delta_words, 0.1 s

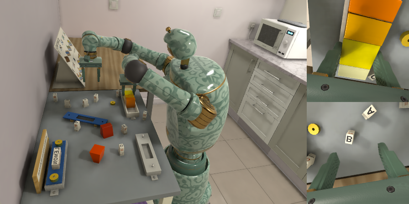R -275 557 1060, 4 99 -15, -96 -1 -27, 64. L -73 633 1084, -4 99 15, -96 0 -27, 49. Base. Camera 689, 6 53 85, 99 -11 0

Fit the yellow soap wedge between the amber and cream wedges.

R right 0 L down 3 open 12 B500500500
